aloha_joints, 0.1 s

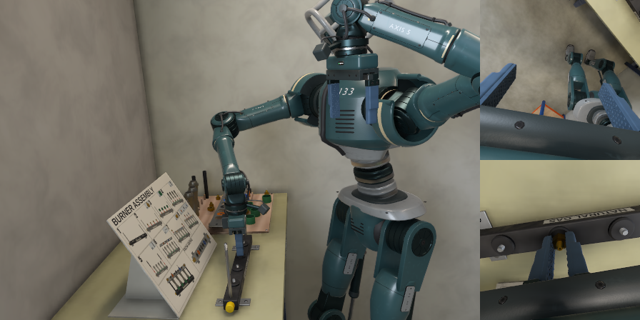R joints 78 24 -111 95 -104 66 -78, 416 -80 45, 0 0 -100, 43 90 0, 16. L joints 146 71 -103 119 127 -115 54, 289 308 475, 0 0 -100, 0 -100 0, 110. Torso joints 478. Base. Camera 842 1045 615, -36 -90 -24, -92 39 -8
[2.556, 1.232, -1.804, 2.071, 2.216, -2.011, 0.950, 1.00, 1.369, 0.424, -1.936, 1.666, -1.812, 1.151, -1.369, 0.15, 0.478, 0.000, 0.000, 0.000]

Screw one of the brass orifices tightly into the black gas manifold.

[2.556, 1.232, -1.804, 2.071, 2.216, -2.011, 0.950, 1.00, 1.335, 0.436, -1.891, 1.667, -1.839, 1.182, -0.907, 0.00, 0.478, 0.000, 0.000, 0.000]
